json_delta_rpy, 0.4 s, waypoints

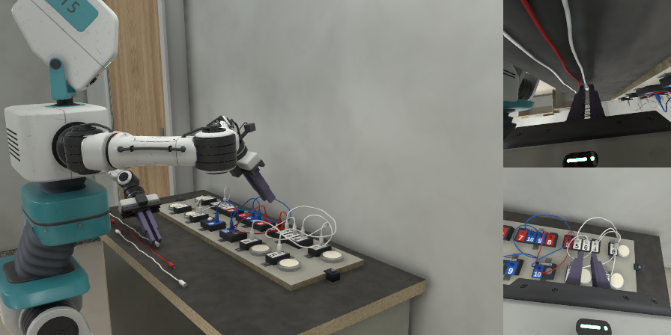R 554 -234 180, 58 -1 -82, 0 -100 2, 18. L 304 31 27, -1 -81 -58, 100 -1 0, 10. Base. Camera -234 -1322 554, 55 81 -21, 82 -56 -3

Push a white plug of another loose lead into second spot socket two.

{"right": {"position": {"x": 0.2, "y": -0.5, "z": 0.2}}, "left": {"position": {"x": 20.6, "y": 20.5, "z": 74.1}, "rotation": {"roll": 13.7, "pitch": -7.6, "yaw": -9.5}, "grip": 0.00}, "base": {"forward": 0.0, "left": 0.1, "turn_left": 0.0}}
